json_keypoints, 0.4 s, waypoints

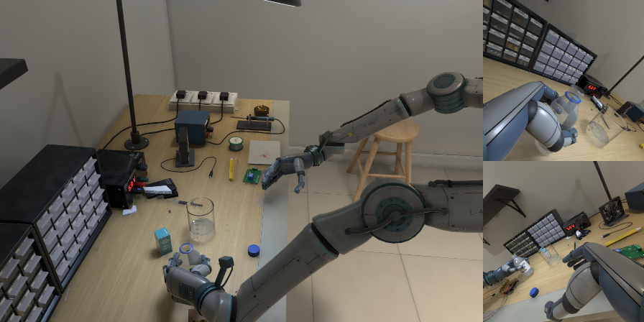R 657 44 85, -20 93 -32, 98 21 0, 80, tips 15 0 122, 21 94 122, 4 95 123, -12 96 120, -28 95 102. L 712 384 73, 46 -80 -38, -87 -50 1, 41, tips 16 -19 122, 21 -79 123, 4 -73 123, -13 -76 119, -28 -75 107. Camera 287 832 760, 44 -70 -57, -85 -53 0
{"right": {"points": [681.1, -66.9, 123.6, 608.5, 33.7, 85.0, 706.1, 54.6, 85.1], "thumb": [14.9, 0.0, 122.1], "index": [21.2, 94.4, 121.7], "middle": [4.0, 95.1, 122.9], "ring": [-12.4, 95.7, 119.7], "little": [-28.5, 95.2, 101.8]}, "left": {"points": [657.4, 480.2, 118.8, 685.7, 368.5, 73.4, 739.0, 399.1, 73.0], "thumb": [16.3, -19.3, 121.6], "index": [20.9, -78.5, 123.5], "middle": [3.7, -72.9, 123.5], "ring": [-12.8, -75.5, 119.3], "little": [-27.6, -74.6, 107.3]}}

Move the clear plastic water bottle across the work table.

{"right": {"points": [680.9, -67.1, 123.7, 608.2, 33.5, 85.1, 706.1, 54.5, 85.2], "thumb": [15.0, -0.2, 122.1], "middle": [4.0, 95.3, 122.9], "ring": [-12.4, 95.6, 119.7], "little": [-28.4, 95.6, 102.1]}, "left": {"points": [599.5, 333.6, 163.9, 654.1, 234.2, 118.2, 689.6, 264.8, 118.0], "thumb": [14.3, -34.4, 118.6], "index": [21.1, -76.6, 123.5], "middle": [4.2, -64.4, 121.2], "ring": [-12.4, -71.7, 118.7], "little": [-27.7, -74.5, 107.3]}}
